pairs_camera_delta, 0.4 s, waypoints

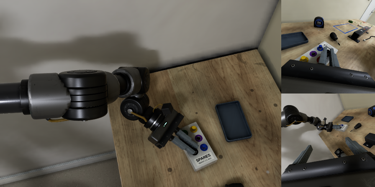R 18 359 529, 11 -68 73, 94 31 15, 110. L 150 159 824, 80 60 -2, -57 74 -37, 10. Camera 855, -8 -50 -87

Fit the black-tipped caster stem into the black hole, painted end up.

R: position x=+0 y=+0 z=+0 | L: position x=+0 y=+0 z=+0 rotation rx=+0.0 ry=-0.2 rz=+0.1 grip=+15
